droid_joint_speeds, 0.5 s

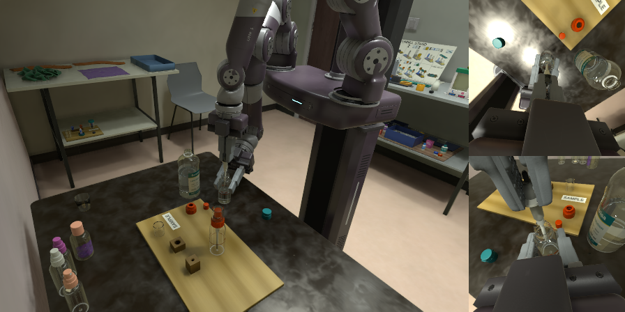R joints -41 53 60 80 0 -77 0, 388 97 55, 68 59 -43, 66 -75 1, 36. L joints -17 25 31 106 -3 16 62, 384 94 153, 2 1 -100, 67 -74 1, 9. Torso joints 727. Base. Camera 673 730 537, -39 -79 -48, -91 42 4

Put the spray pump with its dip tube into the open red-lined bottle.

[0.00, 0.00, 0.00, 0.00, 0.00, 0.00, 0.00, 0.70, 0.00, 0.23, 0.10, -0.14, -0.06, -0.18, 0.07, 1.00, 0.000, 0.000, 0.000, 0.000]
